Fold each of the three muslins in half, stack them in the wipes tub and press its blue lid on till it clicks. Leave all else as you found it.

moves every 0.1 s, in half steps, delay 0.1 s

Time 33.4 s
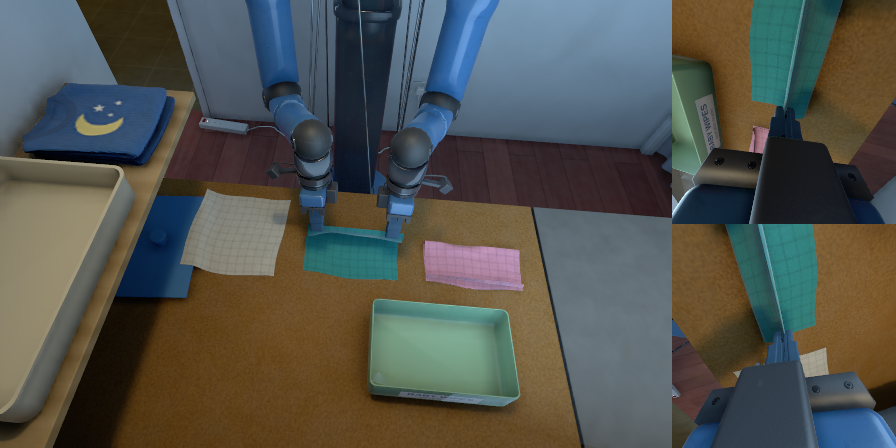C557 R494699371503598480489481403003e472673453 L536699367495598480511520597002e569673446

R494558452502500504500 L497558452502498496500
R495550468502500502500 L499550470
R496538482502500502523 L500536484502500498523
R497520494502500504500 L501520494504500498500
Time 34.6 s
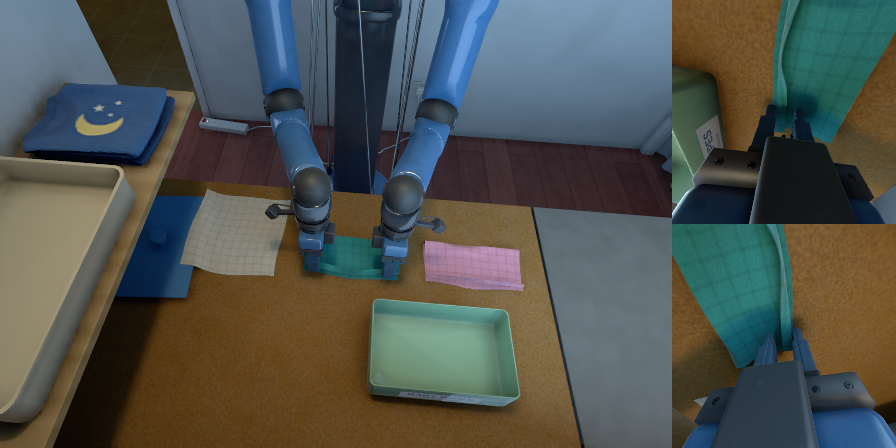C557 R493712358499599484490484402026e474670444 L535712355499599484511516598025e565671437

R489458509502502504503 L489458509504500504503
R470454525503500506500 L466452525505500506500
R448460543501500506506 L444460543507500505506
R433474557501502506500 L429474555506500503500
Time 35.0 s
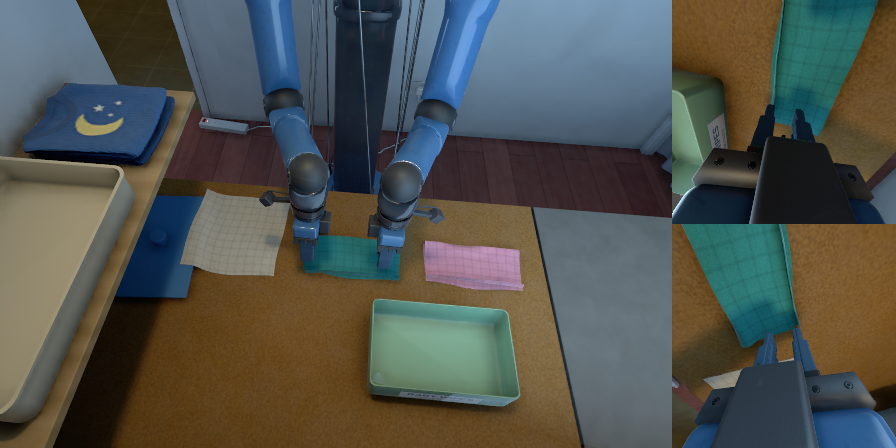C557 R488703362496599485490484402026e473670444 L530703358495599486510514598031e564670436

R425488559501502508509 L423488559504502504503
R423498561501502508500 L421498562505502506500
R425498561501502508503 L421500562507500505503
R425498559501502508500 L421498560507500507500
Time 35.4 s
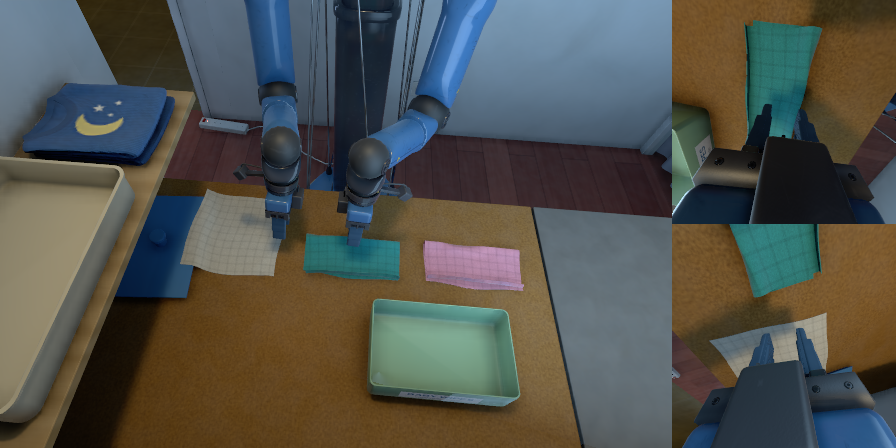C557 R472700376491598485489484402038e469673456 L513700371492599490511511599037e561671438

R425498559501502510503 L421496560507500507503
R425498561501502512500 L423498559507500507500
R423498561503502512500 L423500561507502507500
R425502559507502511500 L421504560507502507500
